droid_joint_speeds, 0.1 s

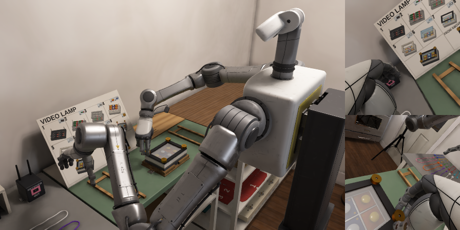R joints 75 25 -87 67 -56 57 102, 560 91 75, 0 0 -100, -47 88 0, 16, tips 16 34 134, 26 68 135, 7 66 134, -11 47 60. L joints 9 46 6 128 42 -93 25, 541 439 162, 0 -1 -100, -100 0 0, 104, tips 7 24 126, 25 -126 126, 7 -126 127, -11 -127 123. Torso joints 796. Base. Camera -246 914 830, 56 -70 -45, -78 -63 1

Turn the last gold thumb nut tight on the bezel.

[0.06, 0.16, -0.13, 0.34, -0.21, -0.52, 0.76, 1.00, 0.000, 0.000, 0.000, 0.000, 0.000, 0.000, 0.000, 0.000, 0.000, 0.000, 0.000, 0.000, -0.01, 0.00, 0.01, 0.03, 0.00, -0.01, 0.01, 0.00, 0.000, 0.000, 0.000, 0.000, 0.000, 0.000, 0.000, 0.000, 0.000, 0.000, 0.000, 0.000, -0.001, 0.000, 0.000, 0.00]
